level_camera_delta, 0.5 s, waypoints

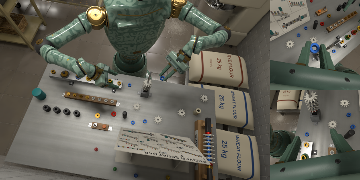R -52 800 415, 70 71 10, 14 0 -99, 70. L 193 737 412, -58 70 -42, -58 1 81, 21. Base. Camera 1029, 6 91 41, 100 -6 0

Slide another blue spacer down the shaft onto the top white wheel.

R500500500 L445469529500523500479 B500500500
